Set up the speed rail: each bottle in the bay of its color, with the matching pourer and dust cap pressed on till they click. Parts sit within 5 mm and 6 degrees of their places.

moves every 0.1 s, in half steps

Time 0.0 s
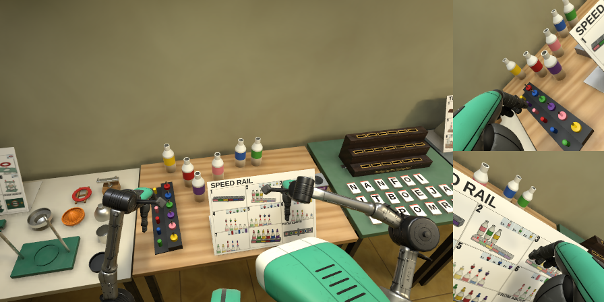C541 R550702411500600500506500600096t515488623i521606624m504606625r487607622l472604602e629675365 L434693395500600500494500400096t515512623i521394624m504394625r487393622l472396602e419714327

hold
R501496498 L501496498
R501488498e500494500 L501488498e499490497
R499478497e498486499 L500478496e499480493
R500468496502500501500e498476495 L500468496502500501500e498468488
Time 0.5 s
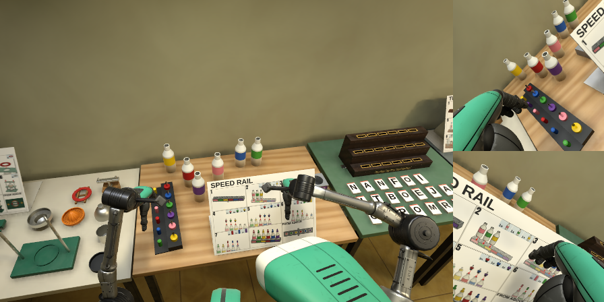C541 R550700411500600500506500600096t515488623i521606624m504606625r487607622l472604602e628673365 L434691395500600500494500400096t515512623i521394624m504394625r487393622l472396602e419711326

R500464494e499468493 L500466496e500462485
R501456498e498458488 L499458497e499450482
R501450498e495452487 L501450498e498442480
R501446498501500498500e493454486 L501444498503500499500e499436478
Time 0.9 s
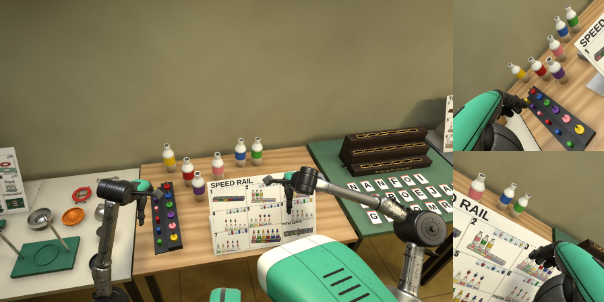C541 R550690410500600500506500600096t515488623i521606624m504606625r487607622l472604602e628665362 L433681394500600500494500400096t515512623i521394624m504394625r487393622l472396602e419700323

R500448500e492456488 L501448498e500438480
R500456500e497458488 L500456500e499444482
R500460500e499456487 L500458500e499446482
R500456500e497454486 L500456500e500442480
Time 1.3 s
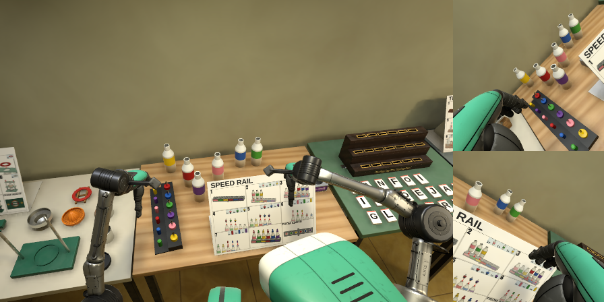C541 R550679410501600501506499600096t515488623i521606624m504606625r487607622l472604602e627655359 L433671394501600501494501400096t515512623i521394624m504394625r487393622l472396602e419688318

R500454500e497452486 L501454498e500440480
R500456500e497454486 L500454500e500440480
R500460500e497458488 L500458500500500500500e499444482
R500458500e497458488 L500460500e499442482
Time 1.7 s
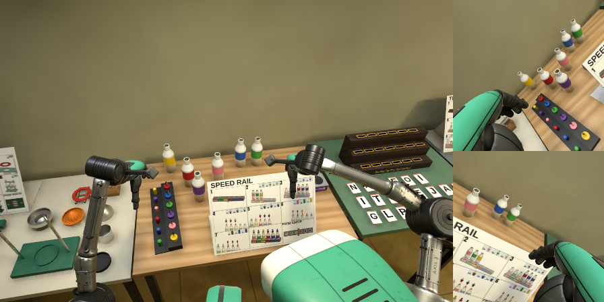C541 R550670410501600501506499600096t515488623i521606624m504606625r487607622l472604602e626645357 L433661394500600501494501400096t515512623i521394624m504394625r487393622l472396602e419675314

R500458500e497458488 L500460500e499444482
R500460500e498460488 L500458500e501446483
R500462500e498462490 L500462500e500448485
R500462500e498460490 L500462500e500446485
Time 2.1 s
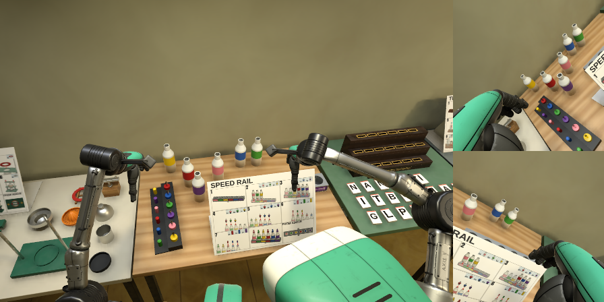C541 R550661410501600501506499600096t515488623i521606624m504606625r487607622l472604602e625637354 L433653394500600501494501400096t515512623i521394624m504394625r487393622l472396602e419662310

R500458500e498458490 L502458501e501442483
R500456500e496458490 L502456501e501438483
R500458500e496458490 L500458500e502442486
R502466501e499464493 L500466500e500452489
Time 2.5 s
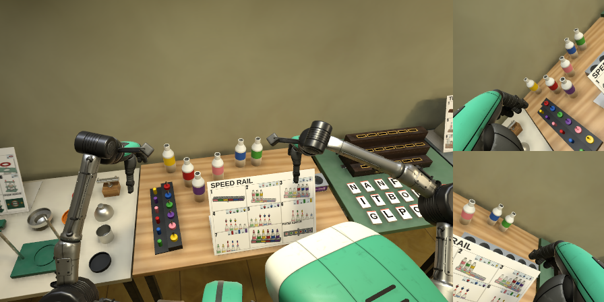C541 R550652410501600501506499600096t515488623i521606624m504606625r487607622l472604602e624628352 L434644394500600501494501400096t515512623i521394624m504394625r487393622l472396602e419650306

R501462503e497462492 L499460502e501446487
R499460502499500502500e497460492 L499458502e503442488
R500464500e498464495 L500464500e502448490
R502460501e498462495 L500462500e502448490
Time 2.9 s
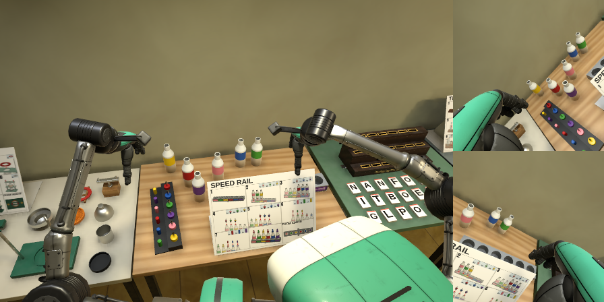C541 R550646410500600500506500600096t515488623i521606624m504606625r487607622l472604602e623620351 L433637394500600501494501400096t515512623i521394624m504394625r487393622l472396602e419638304

R502460501e496460494 L500460500500500500500e501446492
R500462500e496460494 L500460500e503446493
R500464500e495462496 L502464501e500452494
R500462500e497462497 L501462503e500450494
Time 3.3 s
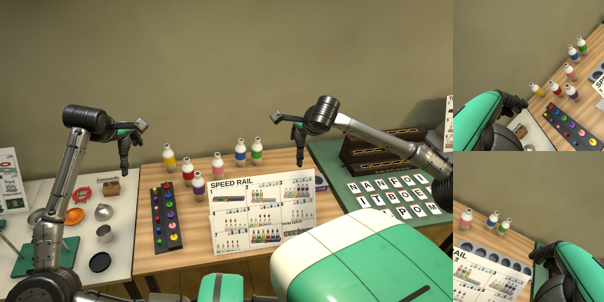C541 R550636410500600500506500600096t515488623i521606624m504606625r487607622l472604602e623611349 L434628394500600501494501400096t515512623i521394624m504394625r487393622l472396602e420627302

R501460503e497460497 L499458502e500446494
R501462503e497460497 L500460500498500499500e500448494
R500468500498500499500e499462497 L500468500e500458496
R500476500e500468500 L499476502e497468497
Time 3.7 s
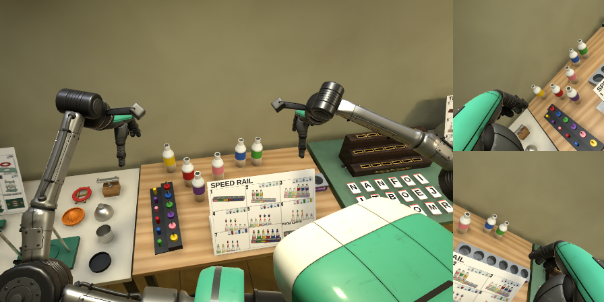C541 R550629411500600500506500600096t515488623i521606624m504606625r487607622l472604602e622603349 L434620394501600500494500400096t515512623i521394624m504394625r487393622l472396602e420616301

R500484500 L499482502
R500490500
hold
hold
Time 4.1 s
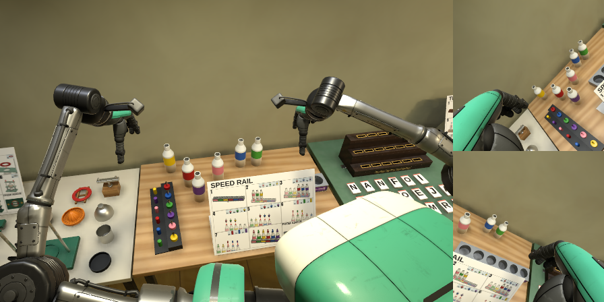C541 R550627411501600499506501600096t515488623i521606624m504606625r487607622l472604602e622601349 L433618395501600500494500400096t515512623i521394624m504394625r487393622l472396602e420614300

R500496500
hold
hold
B502500500
B506498500
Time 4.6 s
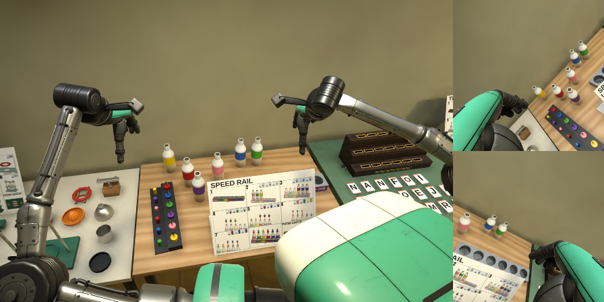C541 R550626411501600500506500600096t515488623i521606624m504606625r487607622l472604602e622601349 L433617395501600500494500400096t515512623i521394624m504394625r487393622l472396602e420614301

B511497499
B517495498
B523494498
B528492498
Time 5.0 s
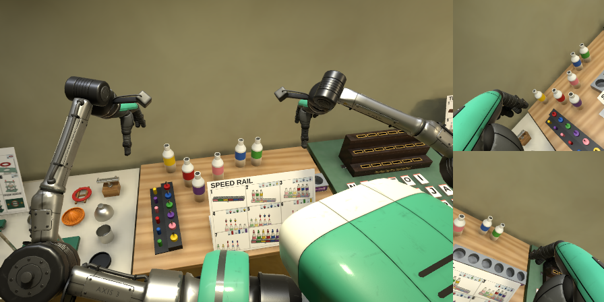C541 R554626419501600500506500600096t515488623i521606624m504606625r487607622l472604602e625601356 L437617403501600500493500400096t515512623i521394624m504394625r487393622l472396602e422614308

L504500506 B532491498
R501500503 B536490498
L502498501 B538490497
B540489497
